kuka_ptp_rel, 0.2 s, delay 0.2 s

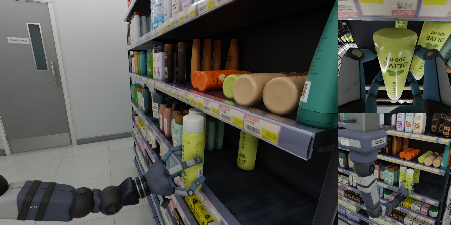R joints 0 9 68 0 25 -46, 581 0 953, 98 0 21, -15 71 68, 79, tips 0 -47 146, 47 1 146, 3 48 146, -49 -2 146. Torso joints 397. Base. Camera 349 -411 1252, 34 90 -28, 94 -35 -1

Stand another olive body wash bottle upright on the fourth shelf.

PTP_REL {A1 0.00, A2 5.20, A3 -8.85, A4 -0.01, A5 3.65, A6 0.00}
GRIP(64.3)
